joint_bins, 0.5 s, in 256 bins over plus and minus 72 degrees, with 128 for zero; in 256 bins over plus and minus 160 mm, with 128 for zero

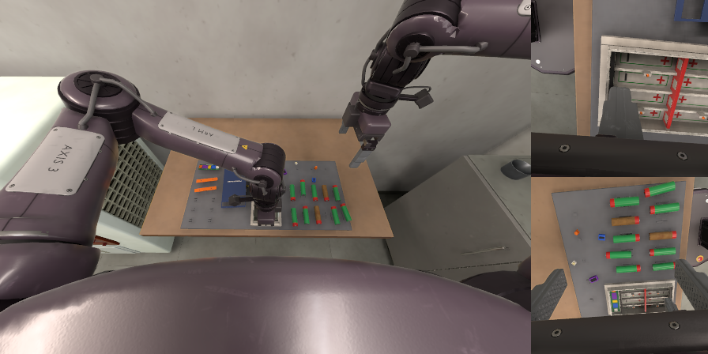R joints 137 45 -126 113 -78 29 61, 445 -225 267, 0 0 -100, -100 0 0, 110. L joints 93 10 -113 112 -68 -5 100, 328 -3 45, 0 0 -100, 100 -1 0, 0. Torso joints 809. Base. Head 0 58. Camera 126 -2 625, 53 0 -85, 0 -100 0

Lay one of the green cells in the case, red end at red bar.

126 126 129 129 129 128 131 176 141 137 132 138 125 139 129 93 127 128 128 128 128 128
